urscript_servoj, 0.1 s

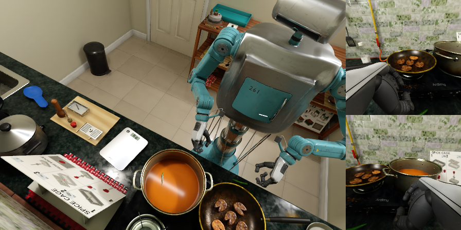R joints -10 20 -17 133 10 -64 60, 376 -122 1042, 19 59 -79, 95 -31 0, 11, tips 17 29 106, 18 65 108, 6 43 75. L joints 13 48 -49 133 3 -60 101, 377 121 1042, 19 -59 -79, -95 -31 0, 11, tips 18 -28 106, 18 -65 107, 6 -43 74. Torso joints 480. Base. Camera 836 -120 1841, -56 -22 -80, -47 88 9
servoj([-0.1727, 0.3506, -0.2992, 2.3263, 0.1781, -1.1168, 1.0506]) # right
rq_move(226) # right
set_thumb([0.017, 0.029, 0.106]) # right
set_index([0.018, 0.065, 0.108]) # right
set_middle([0.006, 0.043, 0.075]) # right
servoj([0.2219, 0.8441, -0.8530, 2.3230, 0.0570, -1.0470, 1.7607]) # left
rq_move(226) # left
set_thumb([0.018, -0.028, 0.106]) # left
set_index([0.018, -0.065, 0.107]) # left
set_middle([0.006, -0.043, 0.074]) # left
set_torso([0.480])
set_base([0.000, 0.000, 0.0000])

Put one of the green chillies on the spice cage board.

servoj([-0.1758, 0.3540, -0.2959, 2.3278, 0.1822, -1.1139, 1.0505]) # right
set_thumb([0.017, 0.028, 0.106]) # right
servoj([0.2220, 0.8404, -0.8549, 2.3250, 0.0532, -1.0525, 1.7601]) # left
set_base([0.006, 0.035, -0.0057])
